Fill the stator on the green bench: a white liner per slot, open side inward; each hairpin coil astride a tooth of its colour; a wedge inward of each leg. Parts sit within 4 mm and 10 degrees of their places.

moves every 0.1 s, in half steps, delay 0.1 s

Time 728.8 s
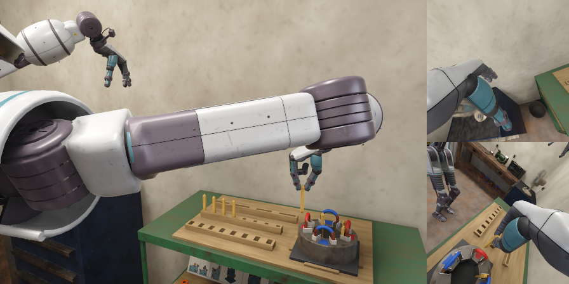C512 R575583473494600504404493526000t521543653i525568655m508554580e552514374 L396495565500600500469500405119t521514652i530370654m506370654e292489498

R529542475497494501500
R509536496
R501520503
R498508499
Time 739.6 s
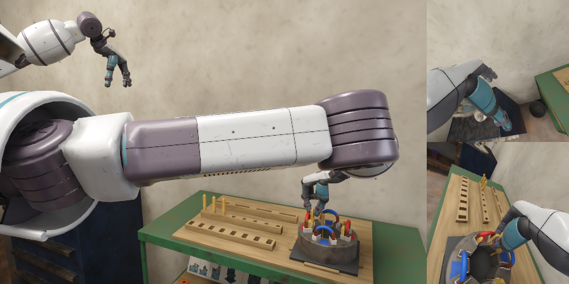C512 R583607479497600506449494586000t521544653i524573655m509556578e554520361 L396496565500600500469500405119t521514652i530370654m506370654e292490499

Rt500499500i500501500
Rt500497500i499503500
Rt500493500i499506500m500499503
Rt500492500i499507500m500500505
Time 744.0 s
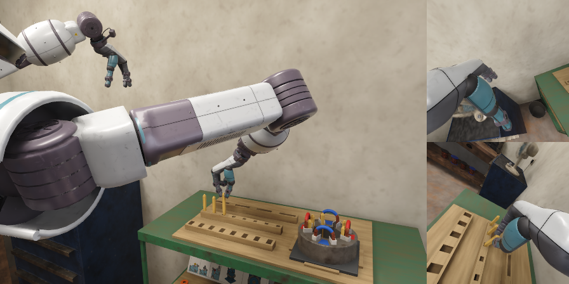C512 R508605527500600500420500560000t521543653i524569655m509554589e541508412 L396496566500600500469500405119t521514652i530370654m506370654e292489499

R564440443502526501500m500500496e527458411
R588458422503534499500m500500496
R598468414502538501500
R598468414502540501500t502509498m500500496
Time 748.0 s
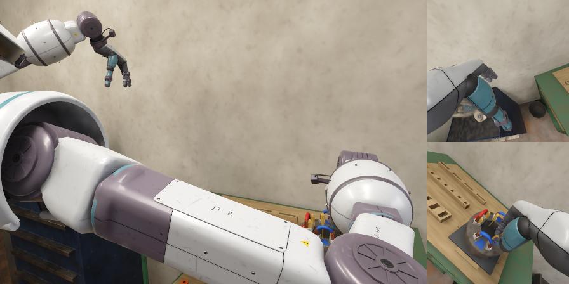C512 R590606455500600506524494597000t521544653i524569655m509555579e543562322 L396496565500600500469500405119t521514652i530370654m506370654e292490499

R500502500t500502499i500498499m500501500
R500502500t500499500i500501500m500499500
Rm500499501
Rt500499500
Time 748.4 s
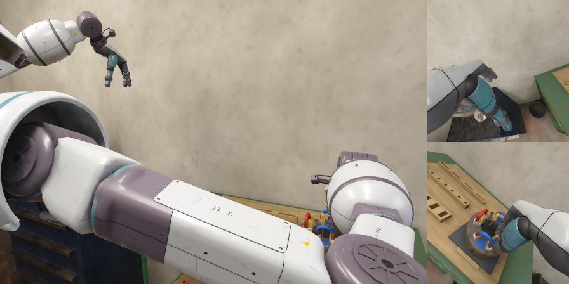C512 R590606455500600506524494597000t521542653i524571655m509555579e543562322 L396496565500600500469500405119t521514652i530370654m506370654e292490499

Rt500499500i500501500
Rt500497500i499503500
Rt501493500i499509500m500500502
Rt501493500i499509500m500497505
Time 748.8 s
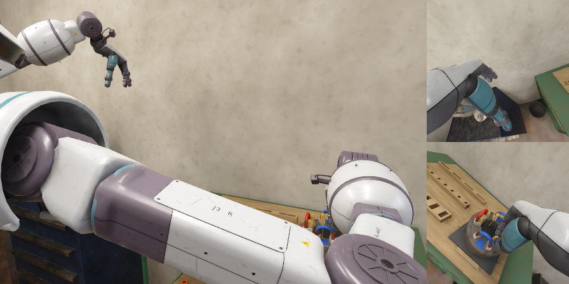C512 R590606455500600506524494597005t521539653i524574655m509555580e543562322 L396496565500600500469500405119t521514652i530370654m506370654e292490499

R500494500t500496500i499507500m500499508
R496474502m500500505e503488499
R489456510500496500500m500500504e509476505
R461460535500484500500m500500503e518458517
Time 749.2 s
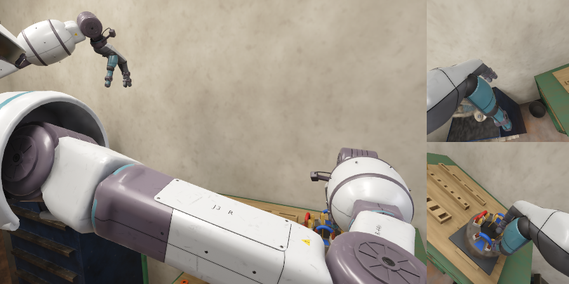C512 R589601456500600506523494597012t521535653i523581655m509553587e543559322 L397495565500600500469500405119t521514652i530370654m506370654e292489498

R433476558498474499500m500499504
R433488562498476499500m500500503
R444498551498480499500m500501502
R452504541500482500500m499501502
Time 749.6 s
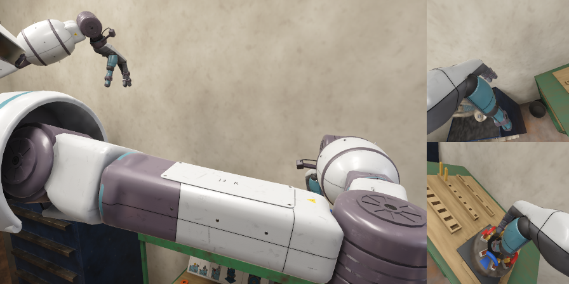C512 R576598467501600504506496600011t521535653i523581655m509553591e549545329 L396496566500600500469500405119t521514652i530370654m506370654e292490499

R454502538502482501500m499501502
R453502540500482500500e515366549
R451502543500482500500m500501501e512368563
R447506545499480502500
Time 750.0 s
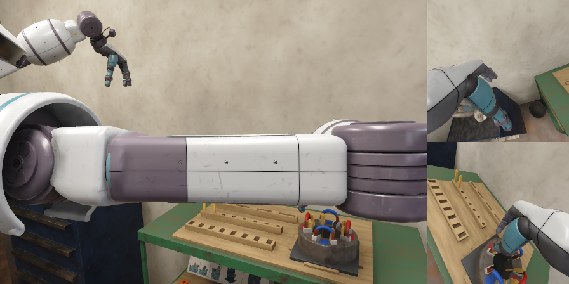C512 R566599476501600504493496600012t521535653i523581655m508554593e552519340 L397496565500600500469500405119t521514652i530370654m506370654e292490499

R444504551500480500500
R435506559500476500500
R421506567499470502500
R410506577499466502500
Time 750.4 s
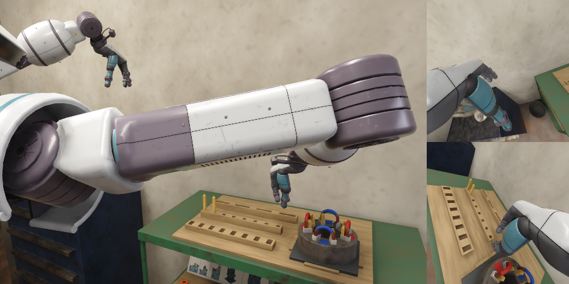C512 R551600488500600503474497597012t521535653i523581655m508554593e552506357 L397496565500600500469500405119t521514652i530370654m506370654e292490499

R406506584500466500500
R402508586500464500500
R402506586500464500500
R402506586499464502500
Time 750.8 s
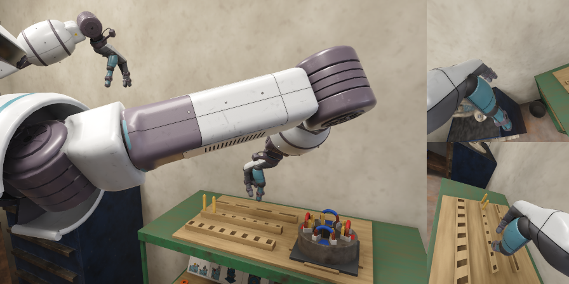C512 R530601507500600502450498586012t521535653i523581655m508554593e549503381 L396496565500600500469500405119t521514652i530370654m506370654e292490499

R403506584499464502500
R403506584500464500500
R403506584500464500500e462512610
R410508577499468502500e459514604
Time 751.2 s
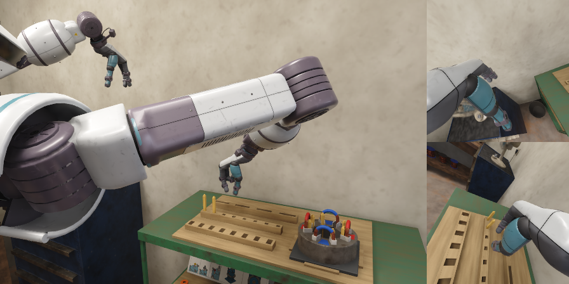C512 R509602525500600501428500569012t521535653i523581655m508554593e543505406 L397496565500600500469500405119t521514652i530370654m506370654e292490499

R423508566499474502500
R450520540500482500500
R482520519
R498516503502498501500
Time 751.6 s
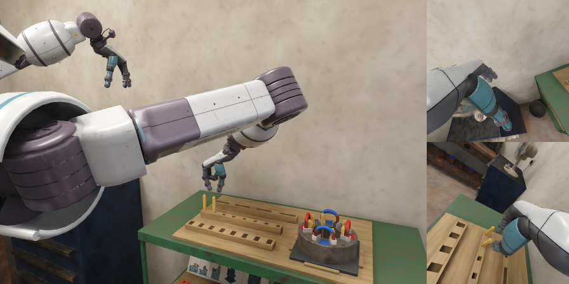C512 R497606535500600500419500559012t521535653i523581655m508554593e537509420 L396496566500600500469500405119t521514652i530370654m506370654e292490499

hold
hold
hold
hold
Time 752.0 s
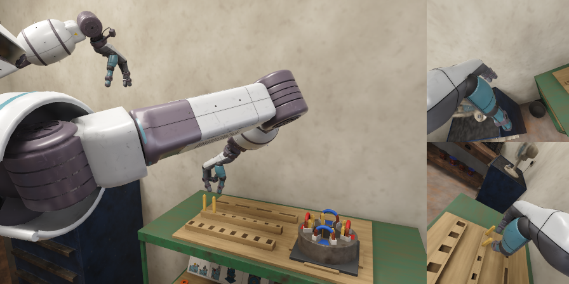C512 R498607535499600500419499558012t521535653i523581655m508554593e537510420 L397495565500600500469500405119t521514652i530370654m506370654e292490499

hold
R499520497i500499500
R497540493500502500500t500504500i500496500
R497542493i501495500
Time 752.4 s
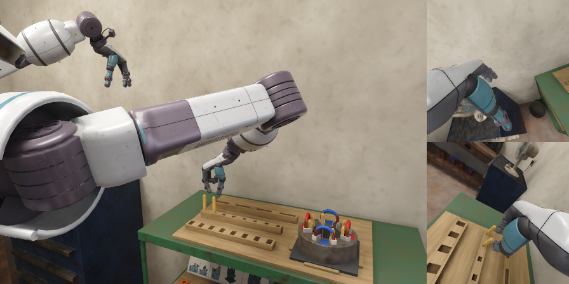C512 R497611534499600500419499559011t521536653i523580655m508554593e537512421 L396496565500600500469500405119t521514652i530370654m506370654e292490499

R498528496t501504500i501495500
R498514499t500504500i500495500
Rt500504500i500495500
Rt500504500i500495500
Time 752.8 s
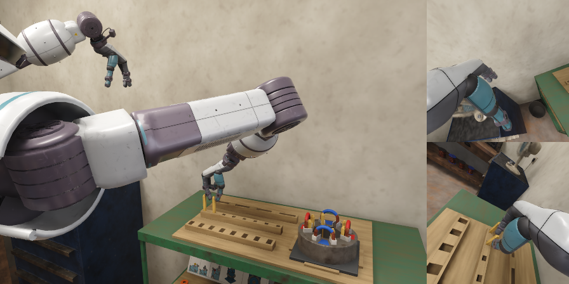C512 R497615534499600500419499559002t521541653i524574655m508554593e537514421 L396496565500600500469500405119t521514652i530370654m506370654e292490499

Rt500504500i501495500
Rt500504500i501495500
R500496500t500501499i500498499
R500474500t501504499i501495498m500500498
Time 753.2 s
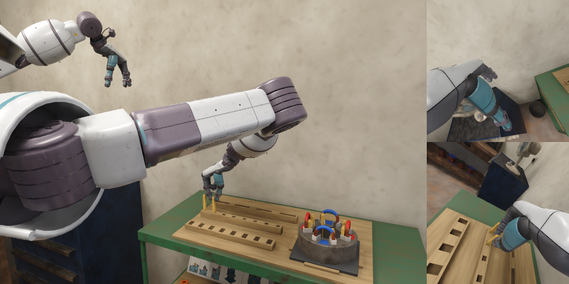C512 R497614534499600500419499559000t521543653i524570656m508554593e537514421 L396496565500600500469500405119t521514652i530370654m506370654e292490499

R504450498500498500500t501508498i501492497m500499496
R518430485500492500500t501509497i501491497
R537428466500484500500t501509497m500500496
R566442444499474502500i502490497m500500496e523490449
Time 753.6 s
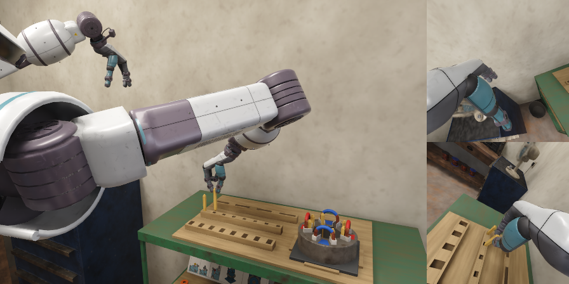C512 R501601530500600501416499554000t522544653i524570655m508554589e539509415 L396496565500600500469500405119t521514652i530370654m506370654e292490499

R589462425498466503500m500500496
R601472416498462503500m500500496
R605474414497460501500
R602472414497458501500i501491497m500500496
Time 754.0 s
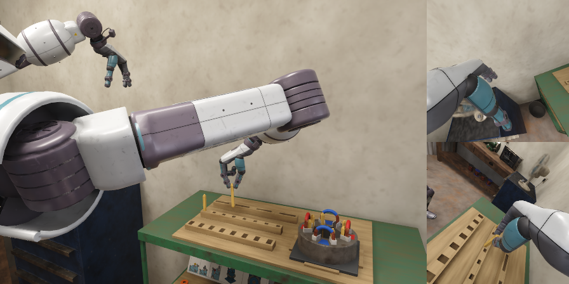C512 R521594513498600501404498530000t521544653i525569655m508554584e545511402 L397496565500600500469500405119t521514652i530370654m506370654e292490499

R601470413496458502500
R599472412496460502500m500500496
R599472415496460502500
R602472414497458501500m500501498
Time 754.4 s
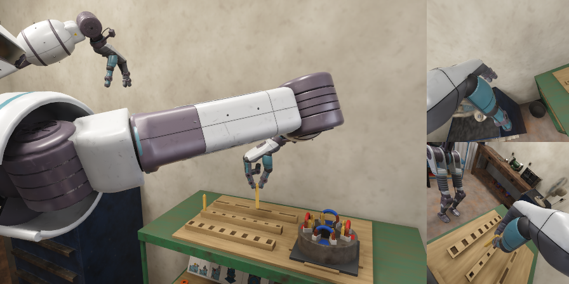C512 R542588494496600500400496500000t521544653i525569655m509554580e548512394 L396496565500600500469500405119t521514652i530370654m506370654e292490499

R602472414497458501500
R602474414497460501500e502492485
R601476413497460501500e500482493
R602480411497458501500e496470500
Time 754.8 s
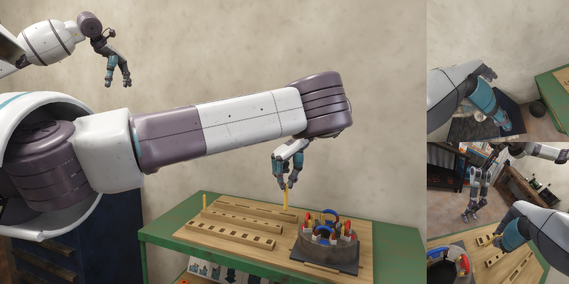C512 R564582476495600500405495470000t521544653i525569655m508555579e549510389 L397495565500600500469500405119t521514652i530370654m506370654e292489499

R597492416497460501500e496478502
R576522436497470501500
R551550458497480501500
R527552479498488499500
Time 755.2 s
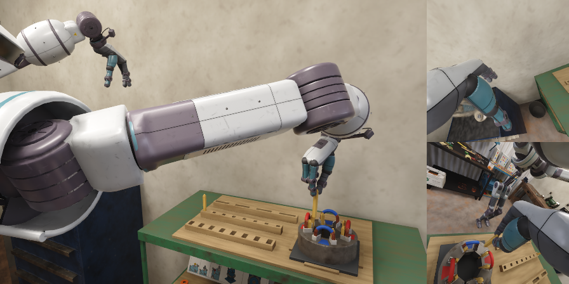C512 R580586461493600499414494449000t521544653i525569655m508555579e549510389 L396496565500600500469500405119t521514652i530370654m506370654e292490499

R510538494
R500520500
hold
hold
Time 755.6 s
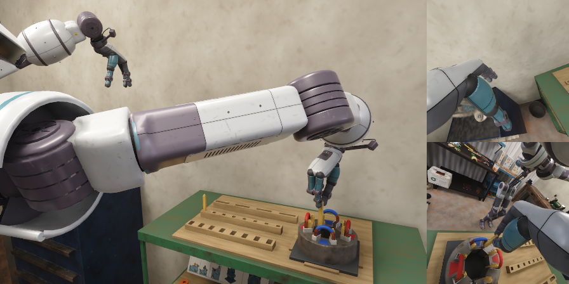C512 R581591461494600498415494448000t521544653i525569655m508555579e549512390 L396496565500600500469500405119t521514652i530370654m506370654e292490499

hold
hold
hold
R498506499497500501500
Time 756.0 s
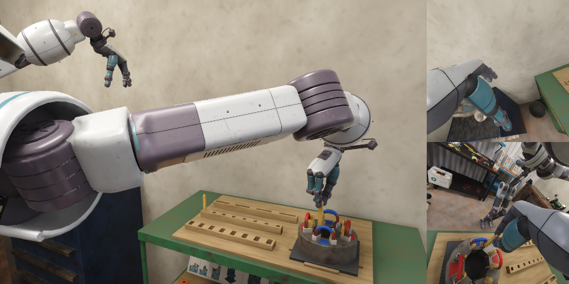C512 R582591461494600498415494447000t521544653i525569655m508555579e549512390 L397496565500600500469500405119t521514652i530370654m506370654e292490499

R497512498496502502500
R497520498497502505500
R500526500497500505500
R500534500e496506519
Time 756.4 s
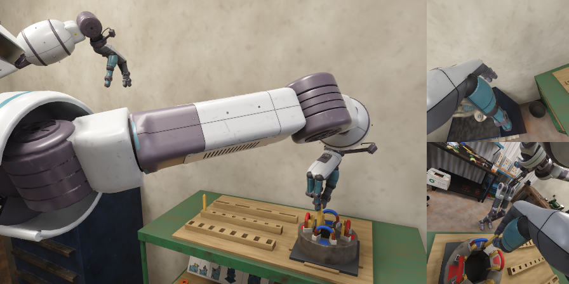C512 R581595460491600496415490448000t521544653i525569655m508555579e549514393 L396496565500600500469500405119t521514652i530370654m506370654e292490499

R498538499501500498500e498498508
R497544498503500495500e500502493
R495544497507500492500e505504484
R496534495e503502488
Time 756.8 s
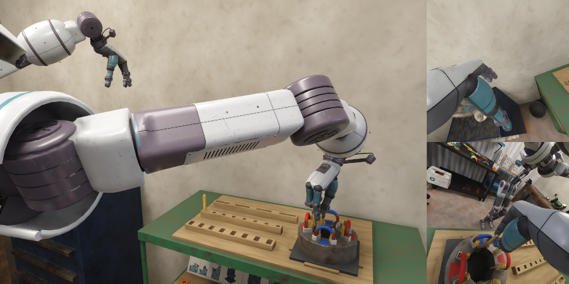C512 R580604460494600498415494448000t521544653i525569655m508555579e549515393 L396496565500600500469500405119t521514652i530370654m506370654e292490499

R499518497504500498500e502502492
hold
hold
hold
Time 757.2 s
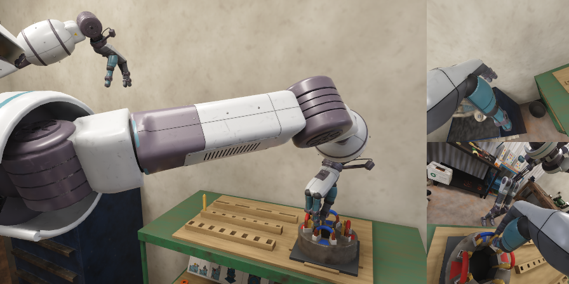C512 R580607460496600499415496448000t521544653i525569655m508555579e549515392 L397496565500600500469500405119t521514652i530370654m506370654e292490499

hold
hold
Re503510495
Re506524485
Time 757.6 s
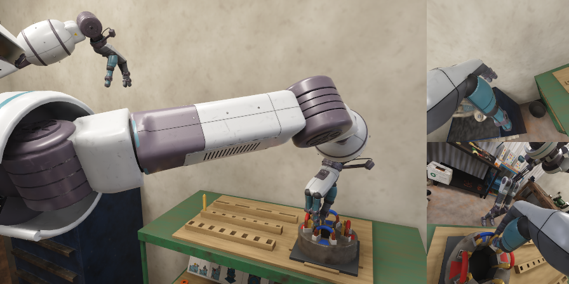C512 R580606460495600499415496448000t521544653i525569655m508555579e549515392 L396496565500600500469500405119t521514652i530370654m506370654e292490499

R500502500e506528485
Re505528487
Rt502509498m500501500e506528490
Re504528489
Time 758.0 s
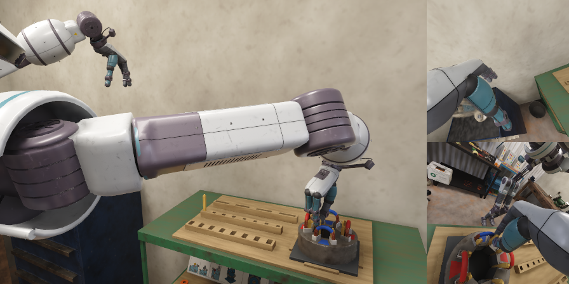C512 R580607460495600499415496448000t522544653i525569655m508555579e551522389 L397495565500600500469500405119t521514652i530370654m506370654e292489498

hold
Re501510494
hold
hold
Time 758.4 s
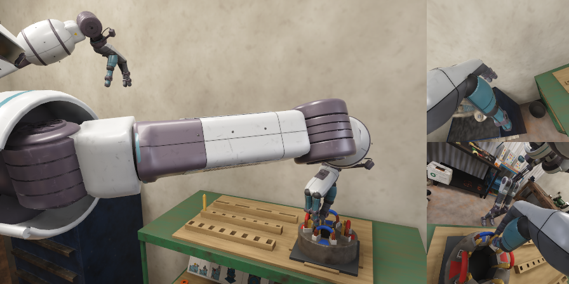C512 R580607460496600499415496448000t522544653i525569655m508556579e551525387 L396496565500600500469500405119t521514652i530370654m506370654e292489498

hold
hold
R500502500t501507498i501493498
Rt500502499i500498499e500492504
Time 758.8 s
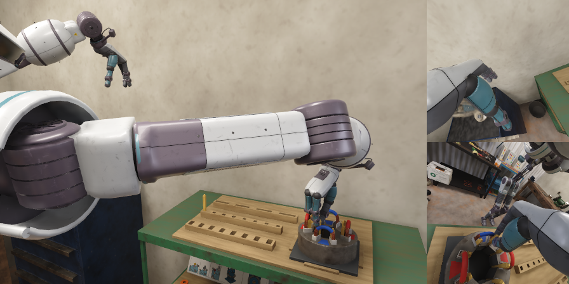C512 R580607460496600499415496448000t522544653i525570655m508556579e551525387 L396496565500600500469500405119t521514652i530370654m506370654e292489498

R500502500t500499500i500501500
hold
Rt500499500i500501500
Rt500499500
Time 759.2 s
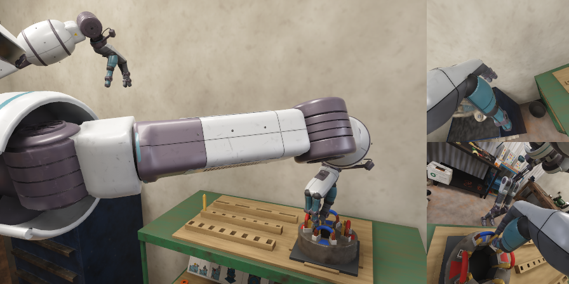C512 R580607460496600499415496448001t522542653i524571655m509556579e551524388 L396496565500600500469500405119t521514652i530370654m506370654e292490499

Rt500497500i499503500
Rt500494500i499508500m500499503
Rt500492500i499509500m500498505
R500494500t500495500i499507500m500499509e499490502
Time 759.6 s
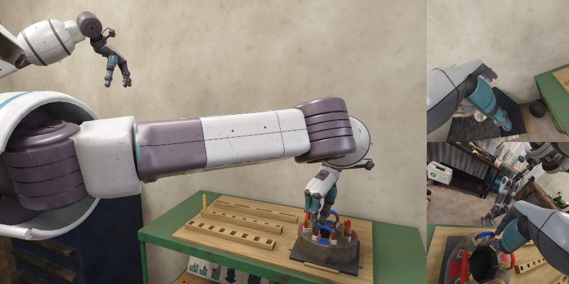C512 R580607460496600499415496448009t521537653i524578655m509555582e551524388 L396496565500600500469500405119t521514652i530370654m506370654e292490499

R497474501500502500500m500501506e499474502
R489456510500504500500m500500504e496462502
R459460534498514499500m500500503e491450515
R428474562498526499500m500500503e487448530
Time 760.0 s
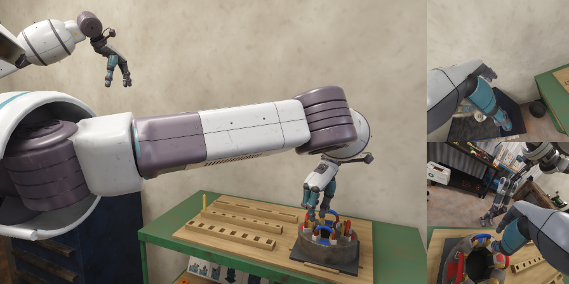C512 R576600463496600499412496452013t521534653i523581655m509554588e550516389 L397496565500600500469500405119t521514652i530370654m506370654e292489499

R410490581499532497500m500500503
R403502584499536497500m500500503
R402506586500536500500
R402506586502536501500
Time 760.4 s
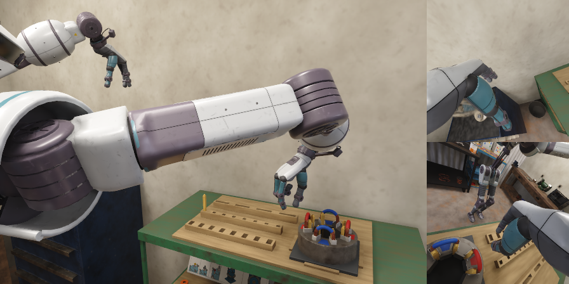C512 R556599481498600499403497476013t521534653i523581655m509554592e548511395 L396496566500600500469500405119t521514652i530370654m506370654e292490499

R401508585502536501500m500500501
R401506585503536499500
R399506587503536499500
R399506587503538499500
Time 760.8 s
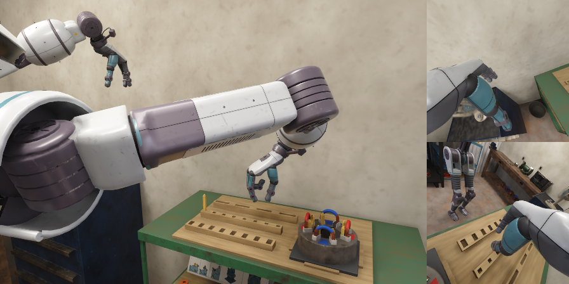C512 R532600501499600499400499506013t521534653i523581655m509554593e545509402 L396496565500600500469500405119t521514652i530370654m506370654e292489498

R399508587503538499500
R401506588503536499500
R399506587502536501500
R399506587503536499500
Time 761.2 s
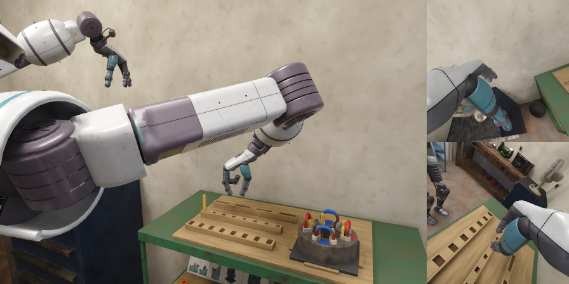C512 R514602518499600498404499530013t521534653i523581655m509554593e540506412 L397496565500600500469500405119t521514652i530370654m506370654e292489498

R399506587503536499500e475500550
R402506586504536500500e473500549
R413510576504532500500e474506547
R428510562504526498500e478508538
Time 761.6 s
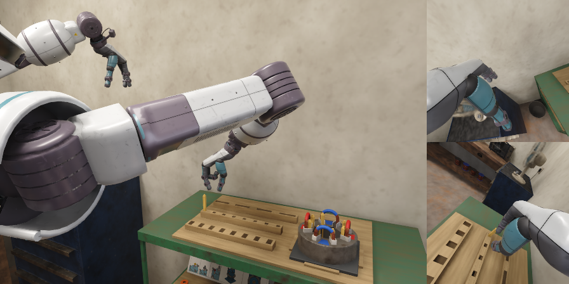C512 R493603536500600499415500553013t521534653i523581655m509554593e534505424 L396496565500600500469500405119t521514652i530370654m506370654e292490499

R456518534503516499500e487512525
R482522515
R498520503
hold
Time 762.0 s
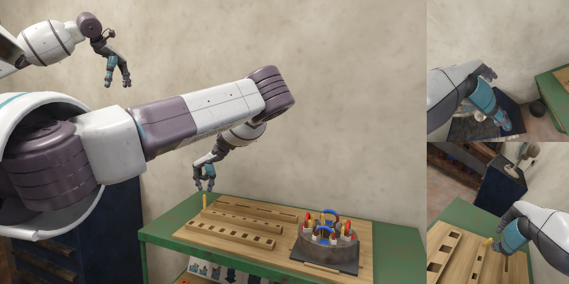C512 R488607540500600499419500559013t521535653i523581655m509554593e532508428 L396496565500600500469500405119t521514652i530370654m506370654e292490499

hold
hold
R498500499
hold
